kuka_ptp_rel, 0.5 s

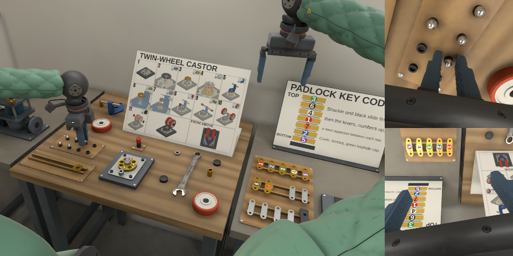R joints 120 63 -106 100 -76 98 -145, 749 -458 321, 0 0 -100, 0 100 0, 110. L joints 90 41 -99 102 87 -80 -27, 779 153 23, 0 0 -100, 100 3 0, 20. Torso joints 631. Base. Camera -45 -251 665, 83 3 -56, 8 -100 6

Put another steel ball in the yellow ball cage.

L: PTP_REL {A1 0.01, A2 -0.04, A3 0.01, A4 -0.02, A5 0.08, A6 -0.08, A7 0.01}
L: GRIP(8.6)
